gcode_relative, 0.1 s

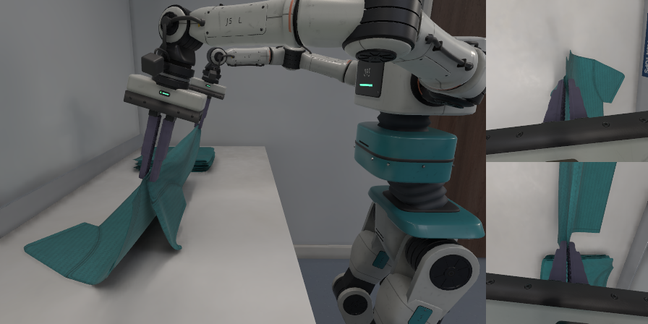R 664 -292 229, 28 1 -96, 96 3 28, 4. L 634 333 230, 28 1 -96, 96 4 28, 8. Base. Camera 432 874 399, 5 -96 -26, -100 -5 1

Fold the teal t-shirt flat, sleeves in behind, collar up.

T1 G91 G1 X4.8 Y0.0 Z9.9 A0.3 B-0.9 C0.0 S2.6
T2 G91 G1 X5.7 Y-0.6 Z8.8 A0.0 B-1.1 C0.0 S8.4
